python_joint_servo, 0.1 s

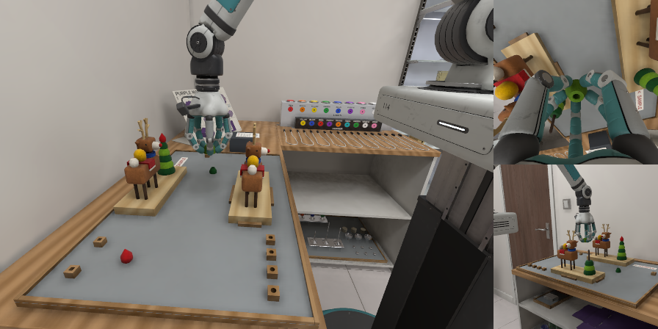R joints 13 36 105 0 39 63, 572 -120 1047, 0 0 -100, 23 -97 0, 30, tips 0 -22 146, 22 -7 146, 14 19 146, -13 19 146, -21 -7 146. Torso joints 860. Base. Camera 441 468 1249, 4 -92 -39, -100 -6 3
arm.servo_j([0.232, 0.627, 1.836, -0.001, 0.673, 1.103])
arm.gripper.move(0.030)
arm.move_thumb(0.000, -0.022, 0.146)
arm.move_index(0.022, -0.007, 0.146)
arm.move_middle(0.014, 0.019, 0.146)
arm.move_ring(-0.013, 0.019, 0.146)
arm.move_little(-0.021, -0.007, 0.146)
torso.move(0.860)
base.move(0.000, 0.000, 0.000)

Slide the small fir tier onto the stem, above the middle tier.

arm.servo_j([0.320, 0.563, 1.886, -0.009, 0.690, 1.021])
arm.gripper.move(0.015)
arm.move_thumb(0.000, -0.011, 0.142)
arm.move_index(0.009, -0.003, 0.139)
arm.move_middle(0.005, 0.006, 0.138)
arm.move_ring(-0.004, 0.006, 0.139)
arm.move_little(-0.008, -0.002, 0.139)
